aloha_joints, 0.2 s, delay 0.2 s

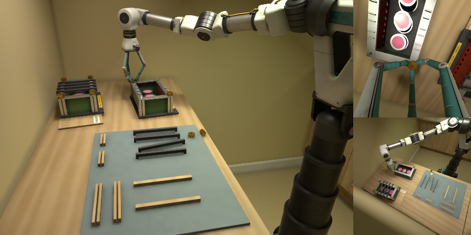R joints 61 59 -21 33 -135 98 155, 529 -720 105, 0 -1 -100, 97 -24 0, 21, tips 0 -16 199, 16 9 200, -14 8 199. Torso joints 424. Base. Camera 683 558 521, -26 -86 -44, -96 28 1
[1.058, 1.022, -0.364, 0.579, -2.355, 1.704, 2.712, 0.12, 0.000, -0.016, 0.199, 0.016, 0.009, 0.200, -0.014, 0.008, 0.199, 0.424, 0.000, 0.000, 0.000]

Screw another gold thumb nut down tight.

[1.075, 1.014, -0.365, 0.559, -2.371, 1.704, 2.868, 0.15, 0.000, -0.019, 0.199, 0.019, 0.010, 0.199, -0.017, 0.010, 0.199, 0.424, 0.000, 0.000, 0.000]
